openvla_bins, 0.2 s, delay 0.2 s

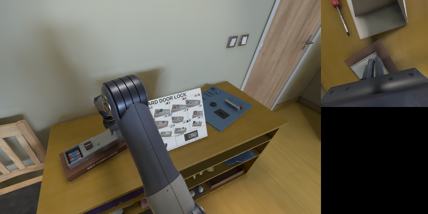R -227 143 825, 11 73 67, 39 59 -71, 8. Base. Camera 734, 0 -77 -64

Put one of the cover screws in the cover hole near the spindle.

128 127 129 128 128 128 11 128 128 128
